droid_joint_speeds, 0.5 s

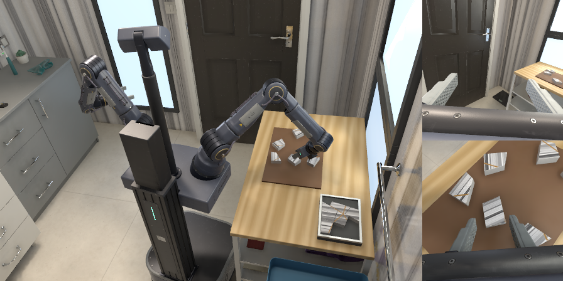R joints 36 39 -45 90 -127 -76 -154, 329 -511 851, 37 50 -78, 81 -59 0, 52. L joints 98 9 15 117 62 99 34, 275 414 1075, 83 -56 -7, -56 -83 2, 110. Torso joints 499. Base. Camera -982 -775 2060, 67 38 -64, 42 -90 -10

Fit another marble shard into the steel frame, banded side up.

[-0.03, 0.12, 0.08, -0.04, -0.02, 0.05, -0.08, 0.53, 0.00, 0.00, 0.00, 0.00, 0.00, 0.00, 0.00, 0.00, 0.000, 0.000, 0.000, 0.000]
